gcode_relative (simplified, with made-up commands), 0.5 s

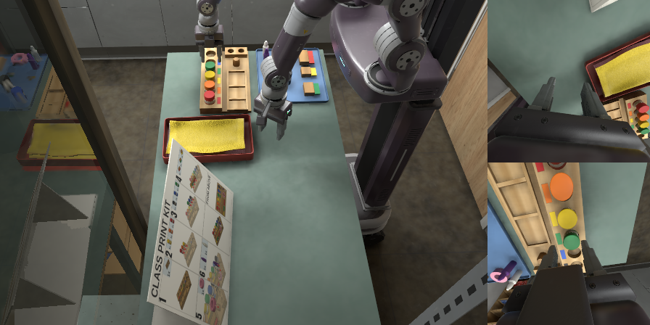R 534 -197 98, 0 1 -100, 100 -7 0, 48. L 379 222 170, -1 0 -100, 78 -63 -1, 50. Base. Camera 539 1010 1120, -6 -58 -81, -99 10 0

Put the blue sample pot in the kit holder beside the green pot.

T1 G91 G1 X-65.2 Y35.5 Z20.1
